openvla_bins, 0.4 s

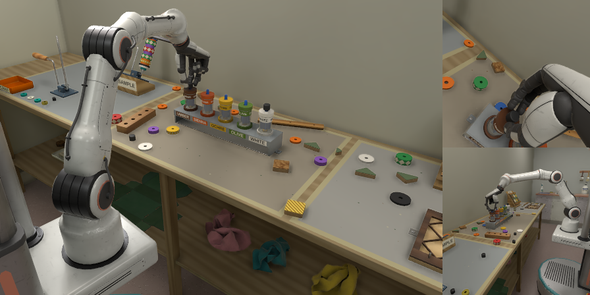R -128 -263 1525, -1 86 50, 47 -44 76, 25, tips 21 43 176, 34 90 178, 8 90 177, -14 58 86, -31 56 78. Base. Camera 1518, 1 -86 -50

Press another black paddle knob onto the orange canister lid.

128 126 127 128 128 128 50 128 126 128 128 131 128 128 130 128 128 128 130 128 128 131 128 128 128
